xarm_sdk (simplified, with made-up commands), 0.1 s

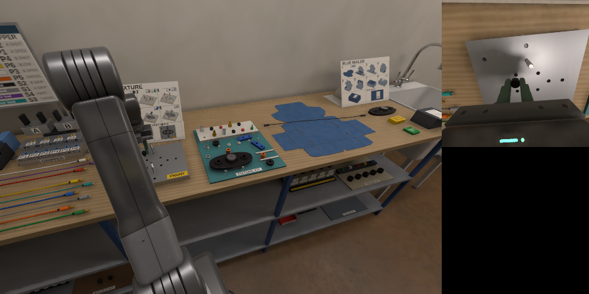R 627 -20 80, 0 0 -100, -17 -99 0, 18. Camera -91 -38 627, 69 -35 -63, -45 -89 0
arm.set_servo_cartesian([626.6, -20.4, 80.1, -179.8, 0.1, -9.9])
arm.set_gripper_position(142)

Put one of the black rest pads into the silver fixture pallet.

arm.set_servo_cartesian([626.3, -20.8, 59.3, -179.8, 0.0, -9.9])
arm.set_gripper_position(71)
